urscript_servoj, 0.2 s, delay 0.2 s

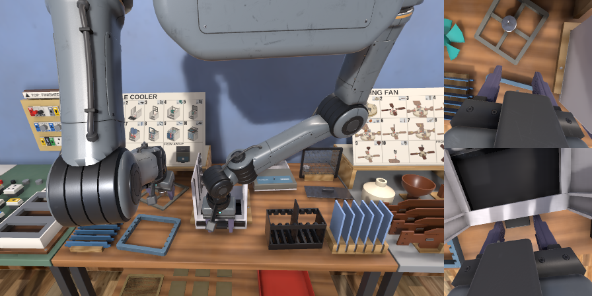R joints 16 7 -94 76 -10 -71 115, 182 61 30, 21 -4 -98, -21 -98 0, 56. L joints -33 3 -3 106 2 -45 -16, 308 241 97, 46 0 -89, -27 -95 -14, 59. Torso joints 680. Base. Camera -417 140 608, 89 -14 -44, -17 -99 -3
servoj([0.2766, 0.1150, -1.6425, 1.3215, -0.1715, -1.2392, 2.0079]) # right
rq_move(103) # right
servoj([-0.5835, 0.0440, -0.0517, 1.8429, 0.0368, -0.7854, -0.2758]) # left
rq_move(95) # left
set_torso([0.680])
set_base([0.000, 0.000, 0.0000])

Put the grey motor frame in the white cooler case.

servoj([0.3097, 0.1711, -1.7001, 1.4571, -0.1381, -1.2621, 2.0132]) # right
servoj([-0.2996, 0.0065, 0.0646, 1.6506, -0.1318, -0.9534, -0.1602]) # left
